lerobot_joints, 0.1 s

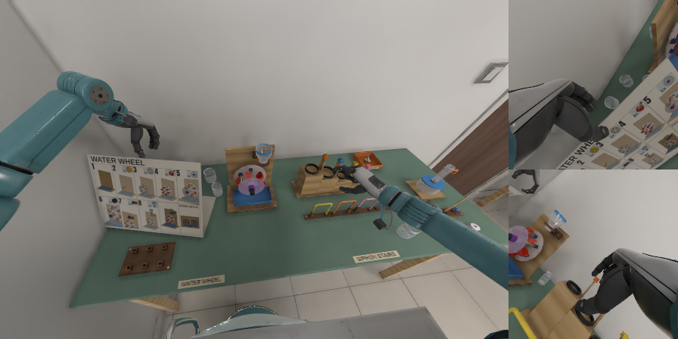R joints -8 60 -9 100 -8 14 62, 488 -355 981, 63 31 -71, 64 31 71, 38, tips 15 10 124, 15 83 125, 7 44 74. L joints 74 39 -53 75 59 -85 10, 596 298 1086, -18 13 -98, -95 25 20, 44, tips 15 -17 125, 21 -76 125, 4 -76 125. Torso joints 388. Base. Head -6 46. Camera 123 -8 1445, 69 -7 -72, -10 -99 0
{"right_j1.pos": -8.1, "right_j2.pos": 59.9, "right_j3.pos": -8.8, "right_j4.pos": 99.7, "right_j5.pos": -8.3, "right_j6.pos": 14.2, "right_j7.pos": 62.0, "right_grip.pos": 40, "right_thumb_x.pos": 14.8, "right_thumb_y.pos": 10.3, "right_thumb_z.pos": 124.4, "right_index_x.pos": 14.8, "right_index_y.pos": 82.7, "right_index_z.pos": 125.2, "right_middle_x.pos": 6.5, "right_middle_y.pos": 43.8, "right_middle_z.pos": 74.0, "left_j1.pos": 74.4, "left_j2.pos": 38.9, "left_j3.pos": -52.8, "left_j4.pos": 75.0, "left_j5.pos": 58.8, "left_j6.pos": -84.7, "left_j7.pos": 9.8, "left_grip.pos": 46, "left_thumb_x.pos": 15.4, "left_thumb_y.pos": -17.1, "left_thumb_z.pos": 124.6, "left_index_x.pos": 21.3, "left_index_y.pos": -76.0, "left_index_z.pos": 125.3, "left_middle_x.pos": 4.4, "left_middle_y.pos": -76.0, "left_middle_z.pos": 125.4, "t1.pos": 387.7, "forward.pos": 0.0, "left.pos": 0.0, "turn_left.pos": 0.0, "pan.pos": -6.0, "tilt.pos": 46.0}

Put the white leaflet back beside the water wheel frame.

{"right_j1.pos": -8.1, "right_j2.pos": 59.9, "right_j3.pos": -8.8, "right_j4.pos": 99.7, "right_j5.pos": -8.3, "right_j6.pos": 14.3, "right_j7.pos": 62.0, "right_grip.pos": 39, "right_thumb_x.pos": 15.0, "right_thumb_y.pos": 10.1, "right_thumb_z.pos": 124.4, "right_index_x.pos": 14.7, "right_index_y.pos": 82.5, "right_index_z.pos": 124.9, "right_middle_x.pos": 6.5, "right_middle_y.pos": 43.9, "right_middle_z.pos": 74.2, "left_j1.pos": 75.3, "left_j2.pos": 37.9, "left_j3.pos": -51.5, "left_j4.pos": 64.5, "left_j5.pos": 61.5, "left_j6.pos": -83.9, "left_j7.pos": 4.1, "left_grip.pos": 46, "left_thumb_x.pos": 15.5, "left_thumb_y.pos": -17.0, "left_thumb_z.pos": 124.6, "left_index_x.pos": 21.3, "left_index_y.pos": -76.2, "left_index_z.pos": 125.8, "left_middle_x.pos": 4.4, "left_middle_y.pos": -76.0, "left_middle_z.pos": 125.4, "t1.pos": 387.7, "forward.pos": 0.1, "left.pos": 0.0, "turn_left.pos": 0.0, "pan.pos": -6.0, "tilt.pos": 46.0}
